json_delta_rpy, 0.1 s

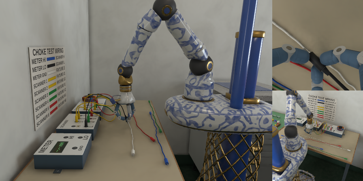R 422 33 845, -4 4 -100, 31 -95 -5, 15, tips 0 -21 131, 12 6 132, -11 6 131. Base. Camera 413 1010 1210, -3 -98 -21, -100 3 3

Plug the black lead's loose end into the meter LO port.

{"arm": {"position": {"x": 1.4, "y": -0.2, "z": -4.1}, "rotation": {"roll": 0.1, "pitch": -0.2, "yaw": 0.0}, "grip": 0.00}}
